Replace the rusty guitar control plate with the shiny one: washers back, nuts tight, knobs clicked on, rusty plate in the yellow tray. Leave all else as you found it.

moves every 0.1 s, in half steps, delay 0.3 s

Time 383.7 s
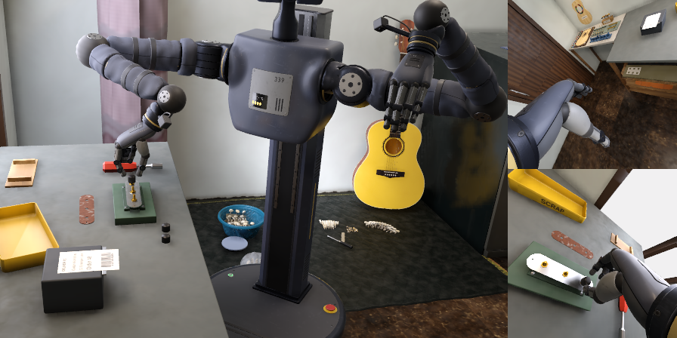C523 R429665616500600500401500485015t515526624i516568625m506544573r490540565l479540559e394599670 L580597556500600500545500589096t515512623i521394624m504394625r487393622l472396602e646601605

R500510500t500501500
R500504500
hold
hold
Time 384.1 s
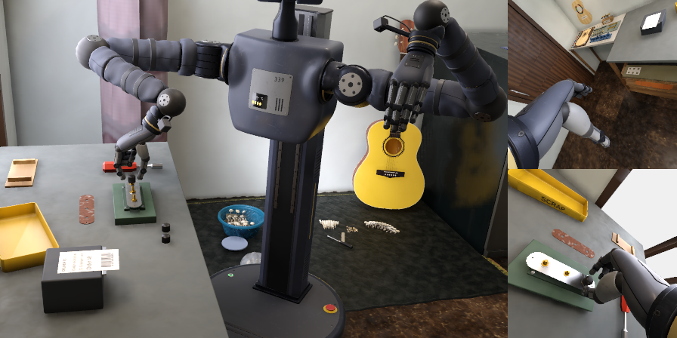C523 R429668616500600500401500485015t515526625i515568626m506543574r490540566l478539560e394601670 L580597556500600500545500589096t515512623i521394624m504394625r487393622l472396602e646601605

Rt500505500i500494500
hold
Ri500494500
Rt500499500i501494500
Rt500501499i500498499
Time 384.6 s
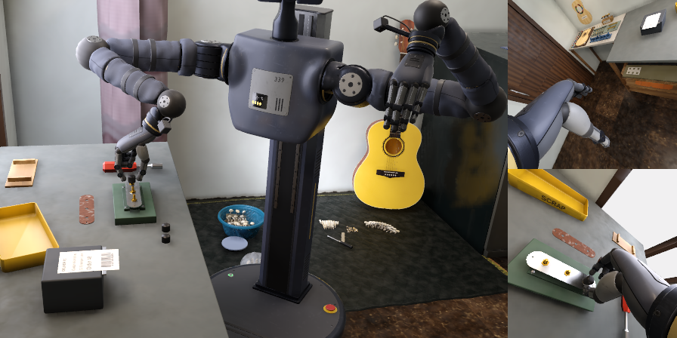C523 R429668616500600500401500485010t515529624i515564626m506543574r490540566l478539560e394601670 L580597556500600500545500589096t515512623i521394624m504394625r487393622l472396602e646601605

Rt500508498i501492497m500500499r500500499l501500499
Rt501514496i502486495m500500497r500500497l501500497
Rt502518495i503483494
Rt501514496i502486495m500500497r500500497
